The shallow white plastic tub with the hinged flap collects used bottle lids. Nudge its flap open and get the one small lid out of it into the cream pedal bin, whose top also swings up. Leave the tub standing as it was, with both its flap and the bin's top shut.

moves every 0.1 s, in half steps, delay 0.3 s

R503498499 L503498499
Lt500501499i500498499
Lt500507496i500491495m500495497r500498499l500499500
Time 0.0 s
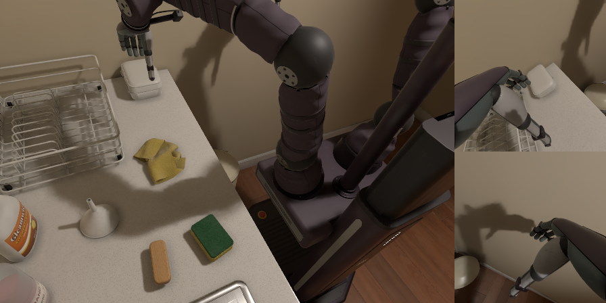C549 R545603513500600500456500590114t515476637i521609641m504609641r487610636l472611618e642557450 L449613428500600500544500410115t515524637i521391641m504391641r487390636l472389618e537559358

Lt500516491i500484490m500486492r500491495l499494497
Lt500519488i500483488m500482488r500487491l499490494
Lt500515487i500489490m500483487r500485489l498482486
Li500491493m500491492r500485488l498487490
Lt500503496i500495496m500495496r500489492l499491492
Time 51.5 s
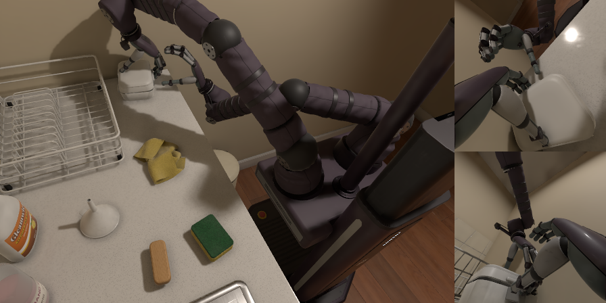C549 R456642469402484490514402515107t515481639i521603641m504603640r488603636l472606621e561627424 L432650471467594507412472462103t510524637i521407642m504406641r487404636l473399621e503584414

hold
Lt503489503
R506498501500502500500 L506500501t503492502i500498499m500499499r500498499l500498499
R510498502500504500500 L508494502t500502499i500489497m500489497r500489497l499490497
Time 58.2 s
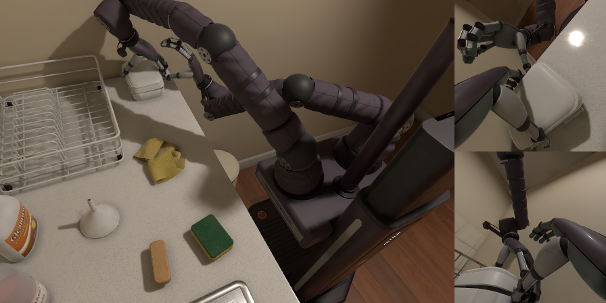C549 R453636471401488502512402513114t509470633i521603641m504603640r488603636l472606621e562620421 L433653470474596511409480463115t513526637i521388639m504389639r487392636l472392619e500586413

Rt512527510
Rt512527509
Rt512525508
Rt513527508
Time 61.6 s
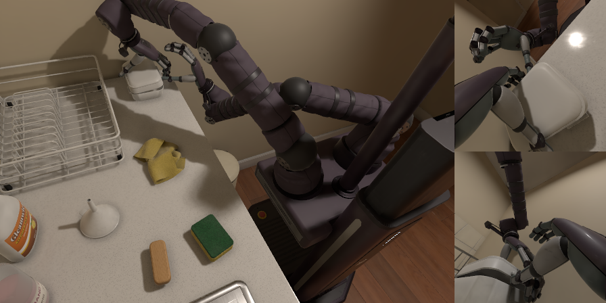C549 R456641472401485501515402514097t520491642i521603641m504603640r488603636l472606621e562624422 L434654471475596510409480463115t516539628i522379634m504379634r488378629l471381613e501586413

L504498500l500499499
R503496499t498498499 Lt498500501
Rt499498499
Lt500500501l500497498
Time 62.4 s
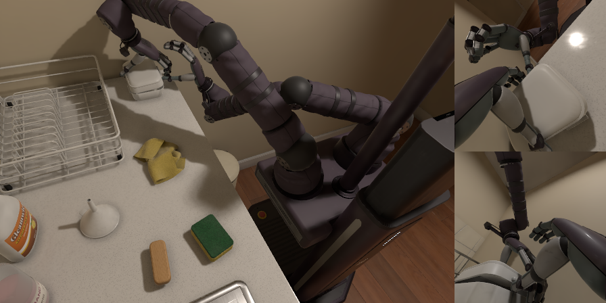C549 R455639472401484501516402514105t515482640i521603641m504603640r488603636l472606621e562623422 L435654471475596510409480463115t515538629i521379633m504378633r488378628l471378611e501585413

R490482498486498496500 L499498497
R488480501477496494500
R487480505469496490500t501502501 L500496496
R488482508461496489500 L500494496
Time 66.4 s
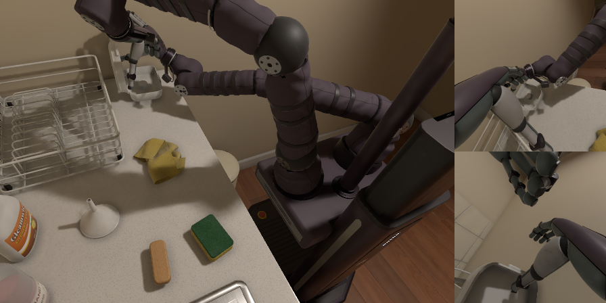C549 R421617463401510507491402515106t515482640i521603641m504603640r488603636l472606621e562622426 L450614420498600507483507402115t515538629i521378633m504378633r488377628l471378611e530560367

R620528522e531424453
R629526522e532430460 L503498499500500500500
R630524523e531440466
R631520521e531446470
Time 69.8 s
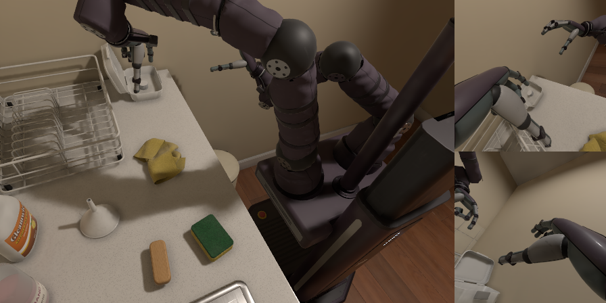C549 R499629476401511507491402515087t572526635i523629633m504626641r486618636l471610618e579588410 L451614418501600509491509401083t515525637i515391641m507465581r492468570l478468563e532559365

Rt500498502i496488512m500496503r499501499l499502498
Rt497483511i489453531m499449525r500477515l501490508
Rt485468514i489412532m500389508r505412520l504452519
Rt470455506i494413516m502386458r509382476l513409497
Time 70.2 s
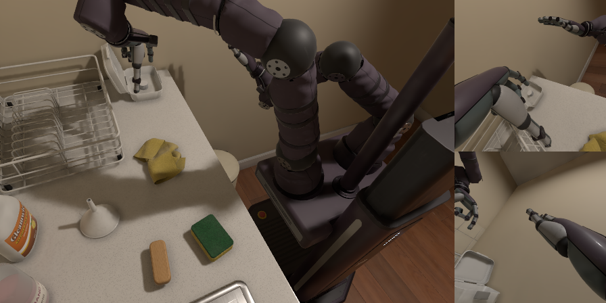C549 R499629476401510507491402515034t568614585i527659611m504667620r482657616l459633600e579588410 L451614418501600509491509401083t515525637i515391641m507465581r492468570l478468563e532559365

Rt462454493i500441500m503432436r508415440l517417455
Rt474467491i500477496m502481457r504468445l514458445
Rt487484495r501496477
Rt495494497i500495498r500499492
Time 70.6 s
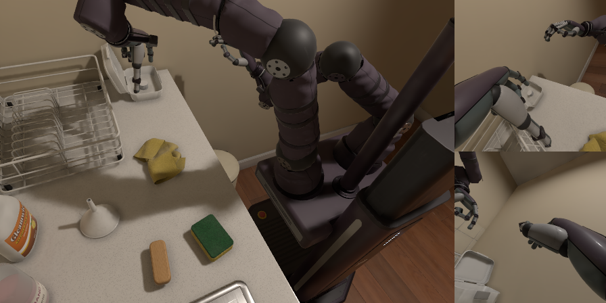C549 R499629476401511507491402515000t551581600i515572647m504554624r487563629l463573619e579588410 L451614418501600509491509401083t515525637i515391641m507465581r492468570l478468563e532559365

Rt496497498m500500498r500501495l500500497
Ri500496499e511482523
Ri500497499e524462548
R504498502e534450573
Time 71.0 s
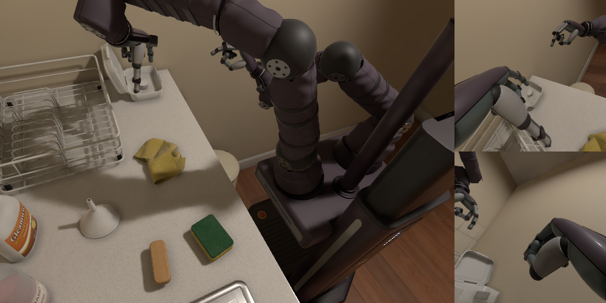C549 R499629476401510507491402515000t524548590i515546642m506535581r491531573l477531564e579588410 L451614418501600509491509401083t515525637i515391641m507465581r492468570l478468563e532559365

Re540450580
Re543454584
Re543460584
Re545466585
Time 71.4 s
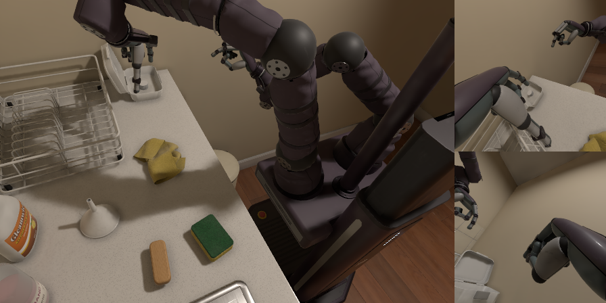C549 R499630476401510507491402515000t522547589i515543641m506535580r491532570l477531562e584581420 L451614418501600509491509401083t515525637i515391641m507465581r492468570l478468563e532560365

Re543474584
Re544480582
Re545484580
Re545490580
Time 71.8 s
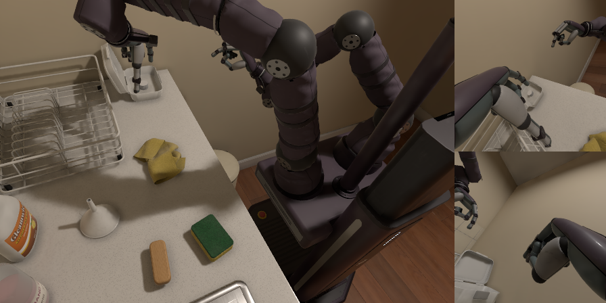C549 R499630476401510508491402515000t522547589i515543641m506535580r491532570l477531562e591575435 L451614418501600509491509401083t515525637i515391641m507465581r492468570l478468563e532560365

Re543494579
Re542500577
Re543504575
Re543510575
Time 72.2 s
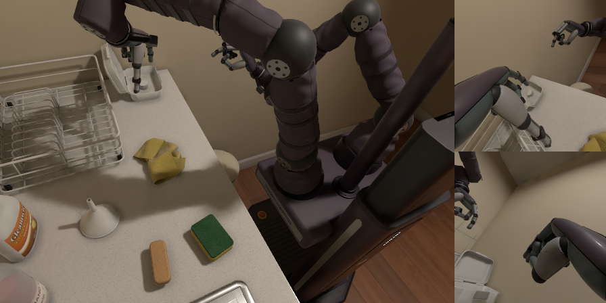C549 R499630476401510508491402515000t522547589i515543641m506535580r491532570l477531562e598573449 L451614418501600509491509401083t515525637i515391641m507465581r492468570l478468563e532560365

Re541514574
Re542516572
Re541520569
Re541526569
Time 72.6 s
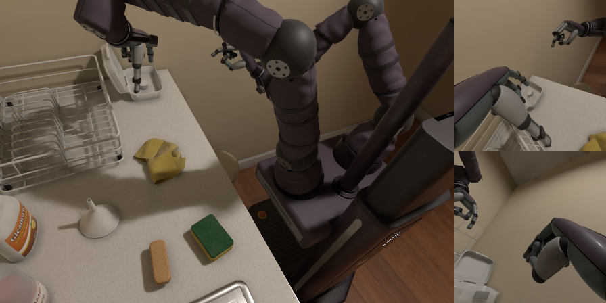C549 R499630476401510507491402515000t522547589i515543641m506535580r491532570l477531562e606575462 L451614418501600509491509401083t515525637i515391641m507465581r492468570l478468563e532560365

Re541530569
R503500499e538532566 Lt500494502i500506500
R504510495505496498500e525526547 Lt500488502i500512500
R506526492510494493500e510520527 Lt500486502i500512500
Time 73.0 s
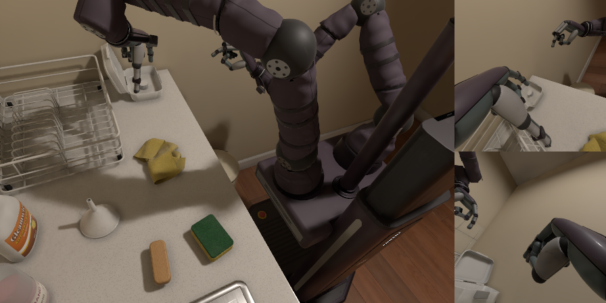C549 R499629476401510507491402515000t522547589i515543641m506535580r491532570l477531562e611577471 L451614418501600509491509401083t515525637i515391641m507465581r492468570l478468563e532560365

R511556485521488488500 Lt500488501i500512500
R514584480530482483500 L503498499i500512500
R517608477537476477500 L500502509500498500500i500512500
R517622473541474473500 L496510522499496502500i500512500
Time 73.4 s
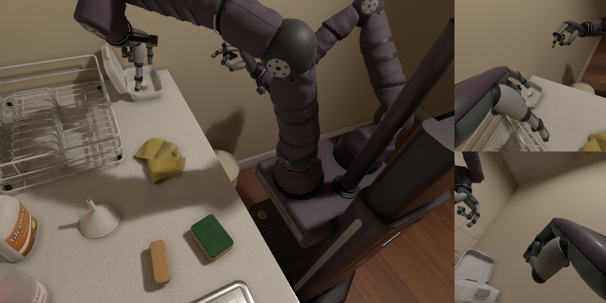C549 R499632475401512506488401511000t522547589i515543641m506535580r491532570l477531562e615583480 L451614418501600509491509401064t515513639i515404641m507465581r492468570l478468563e532560365

R518628471544472472500 L487524547498490504500t500495498i500505500
R517630468546472473500 L478536567499486506500t500490499i500505500
R517628468546472473500 L470546590501482507500t500489500i500504500
R517628468546472473500 L466552601500480509500t500498500m500499499
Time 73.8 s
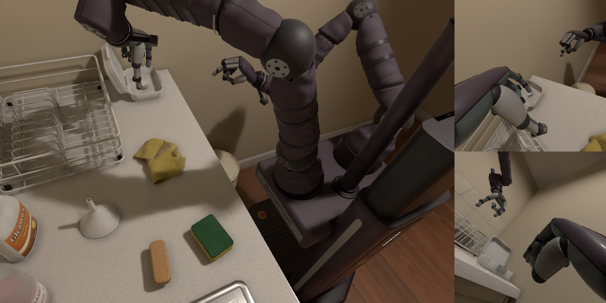C549 R501652471403526497475404487000t522547589i515543641m506535580r491532570l477531562e612587483 L450615420500600509492509401050t515507640i515420641m507465581r492468570l478468563e531560366

R517626468544472472500e458524491 L461556608500478509500t501490500i501514497m500500497r500499498l500500498
R517628468545472470500 L460558610500478509500t500498500i500501500m499500500r500499500l501500500
R514628465545472470500 L457560608500478509500t500498500i500496501m500500501r500500501l500500501
R513628466547474471500 L456558605500480509500t499501500l500500501
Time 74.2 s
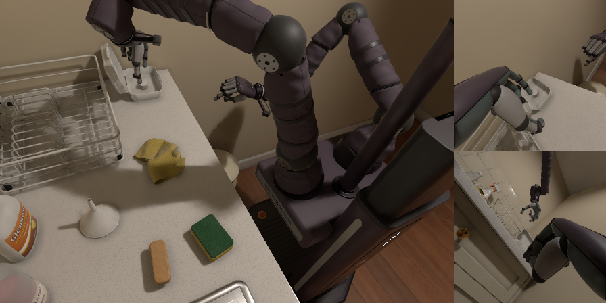C549 R504675465410543491465417457000t522547589i515543641m506535580r491532570l477531562e606593484 L444623435496600508502509400038t515497640i515424641m507465580r492468570l478468563e526561372

R511628466546474473500 L456554596500482509500t500499500
R512626464546474473500e437530464 L457550584500484509500
R511628461544472472500e432532456 L465540561501488507500
R511628461545472470500 L476526542502492505500
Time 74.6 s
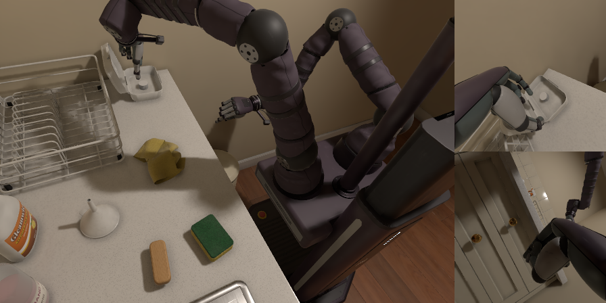C549 R507696460419558491462436434000t522547589i515543641m506535580r491532570l477531562e599596481 L437632451491599507513508401034t515493640i515424641m507465580r492468570l478468563e521563380

R510630460547474471500 L488512521
R510628460546474473500 L497502507501498503500
R508628459546474473500
R508630459546474473500e426556417
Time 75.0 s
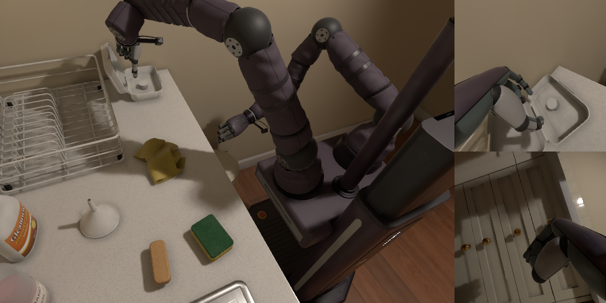C549 R509723453433574497467466412000t522547589i515543641m506535580r491532570l477531562e585604472 L429641464487599506521509403034t515493640i515424641m507465580r492468570l478468563e515567390

R506630459547474471500e426562407
R508632459547474471500e431568397
R509630458546474473500e437580394
R509630458546474473500e445590391
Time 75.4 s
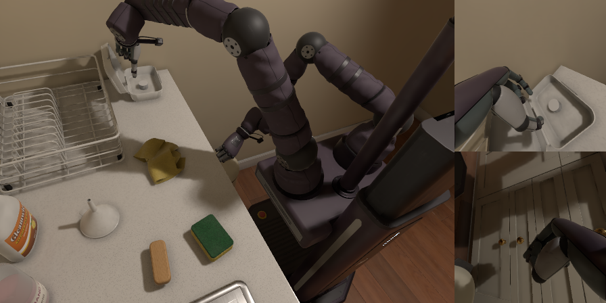C549 R510743448444582507477493403000t522547589i515543641m506535580r491532570l477531562e576611463 L429641465486599507521509403034t515493640i515424641m507465580r492468570l478468563e515567390

R508624459543474474500e457592397
R506612463540476476500e469592409 Le502500510
R506586472530482483500e481576432
R505558480521488488500 L504496502
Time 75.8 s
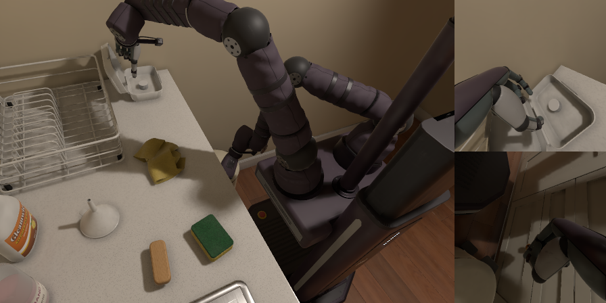C549 R512767441456587522494522403000t522547589i515543641m506535580r491532570l477531562e565624446 L429641465486599507521509403034t515493640i515424641m507465580r492468570l478468563e515567390

R503530488
hold
hold
hold
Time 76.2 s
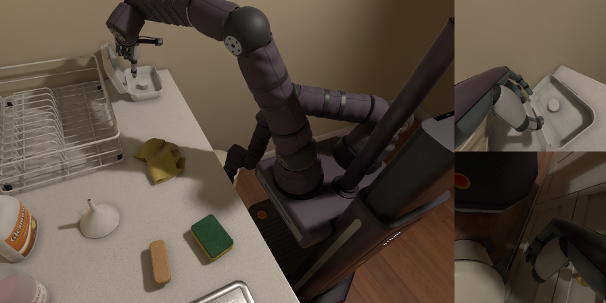C549 R513784437463586536510542410000t522547589i515543641m506535580r491532570l477531562e560639432 L429641465486599507521509403034t515493640i515424641m507465580r492468570l478468563e516566391

R501508503 L508504502499500497500
R499522506 L511514505499502493500
R495544511 L519530511500502485500
R491564516 L523542513500504480500
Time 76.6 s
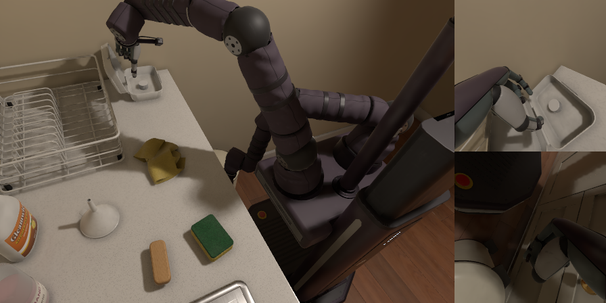C549 R513785436464586536511542410000t522547589i515543641m506535580r491532570l477531562e560639432 L429641465486599507521509403034t515493640i515424641m507465580r492468570l478468563e516566392

R487580518 L521550512501502483500
R485588522 L515550507501502489500
R483582527499502502500 L508548502
R481570535 L503546499
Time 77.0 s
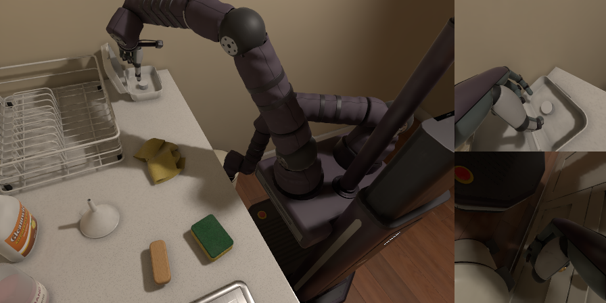C549 R512795439464586536511542410000t522547589i515543641m506535580r491532570l477531562e561650437 L432648467496600506520507402034t515493640i515424641m507465580r492468570l478468563e513569394

R480546544 L503540499
R480524548 L504534500
R481506542e514530513 L503518499
R487498534e513520530
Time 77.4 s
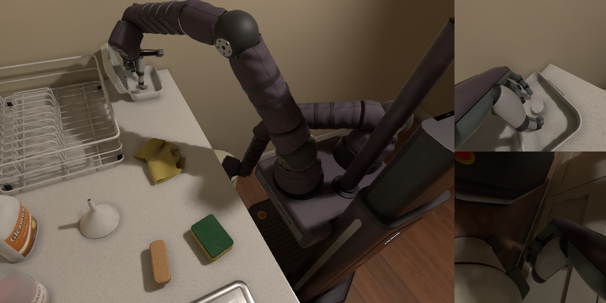C549 R509807443464586536510542410000t522547589i515543641m506535580r491532570l477531562e564663440 L433655467498600507520507402034t515493640i515424641m507465580r492468570l478468563e511570396

R493498525e513512530
Rt500499500e507510519
hold
Rt501499500
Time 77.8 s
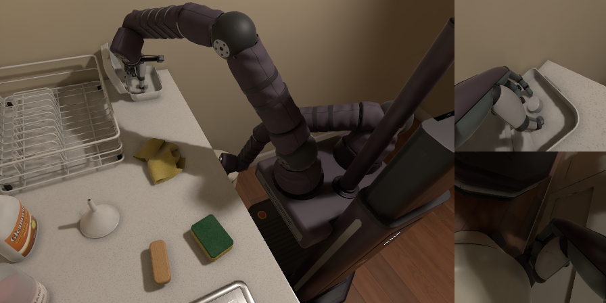C549 R506809451464586536510542410000t521547589i515543641m506535580r491532570l477531562e567670443 L433659467498600507520507402034t515493640i515424641m507465580r492468570l478468563e509571397

hold
Lt500495500i500505500
R503486499499500502500
R504470502497500503500 Li500505500
R504440506489502506500 Li500505500
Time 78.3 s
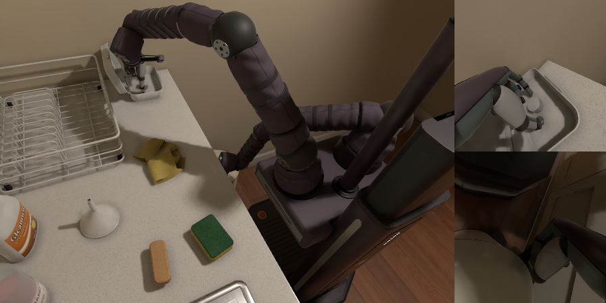C549 R505809451464586536510542410000t522546589i515543641m506535580r491532570l477531562e567671444 L433659467498600507520507402032t515491640i515425641m507465580r492468570l478468563e510572397

R503412512482504509500 Li500505500
R505392518476506513500t499500500 Lt500499500i500506500
R507382523473506516500e534402613 Lt500498500i500506500
R511380534473506516500i500498499e544406606 Lt500496500i500506500
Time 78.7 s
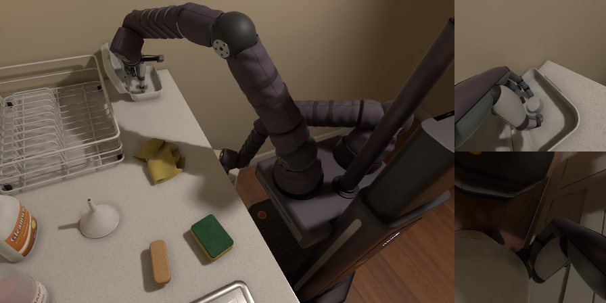C549 R506801452462587532508538408000t522546589i515544641m506535580r491532570l477531562e567662452 L433659467498600507520507402024t515488640i515432641m507465580r492468570l478468563e510572397

R511382543470506517500i501497499 Lt500495500i500506500
R513386552470508517500 Lt500495500i500506500
R516392560470508517500i501497498 Lt500497499i500504498
R519398568471508515500i500497498 Lt500491498i501509496m500500497r500499497l500499498
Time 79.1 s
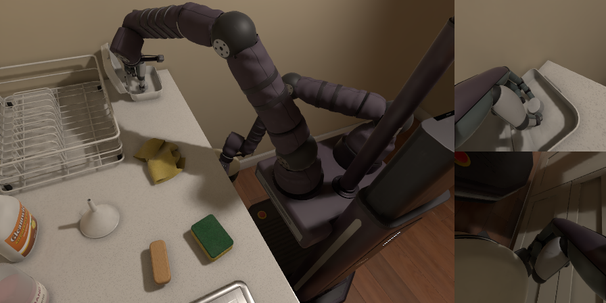C549 R507781456454587520502523403000t521547589i515544641m506535580r491532570l477531562e574645471 L433659467498600507520507402018t515485640i515439641m507465580r492468570l478468563e509571396

R520404575471506515500 Lt501485497i502514494m500500496r500500496l500500497
R520412580471506515500i500497499 Lt501483497i502515494m500500496l500500497
R520422580474506514500 Lt501483497i501516494m500500496r500500496l500500497
R518442566479504512500 Lm500500496l500499497
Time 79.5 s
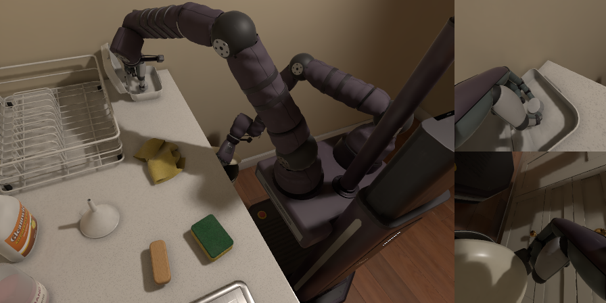C549 R509763466446584507496505400000t521547589i516543640m506535580r491532570l477531562e583633482 L433659467498600507520507402016t515484639i516441640m507465577r492467568l478468561e509571397

R512460545485504509500 Lm500500496r500499496l500499497
R508480526491502505500i500499500 Lm500500496r500499497l500499497
R504490511 Lm500500496r499499497l500499497
Lm500500496r499499497l500499497
